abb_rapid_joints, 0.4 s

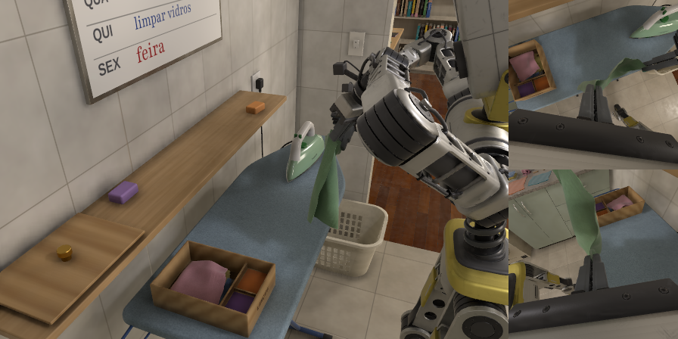R joints 141 67 -146 130 -30 28 -62, 360 -113 1130, 16 82 -55, 98 -20 0, 2. L joints 135 36 -94 126 104 -74 55, 354 49 1234, 46 -22 -86, -58 -81 -10, 2. Torso joints 484. Base. Camera 236 941 1653, 30 -81 -50, -94 -33 -2
T_ROB_R: MoveAbsJ [141.2,66.7,-146.3,130.2,-30.2,28.4,-61.7], vmax, fine, tool0;
T_ROB_R: g_MoveTo 1.8;
T_ROB_L: MoveAbsJ [134.6,36.3,-94.5,126.0,104.3,-73.7,54.8], vmax, fine, tool0;
T_ROB_L: g_MoveTo 1.8;
Set_torso [483.8];
Set_base [0.0,0.0,0.0];

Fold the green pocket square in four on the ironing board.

T_ROB_R: MoveAbsJ [146.1,65.0,-146.4,130.3,-37.8,36.0,-52.2], vmax, fine, tool0;
T_ROB_R: g_MoveTo 2.9;
T_ROB_L: MoveAbsJ [129.4,40.3,-93.3,127.5,105.5,-70.7,38.5], vmax, fine, tool0;
T_ROB_L: g_MoveTo 2.9;
Set_torso [484.7];
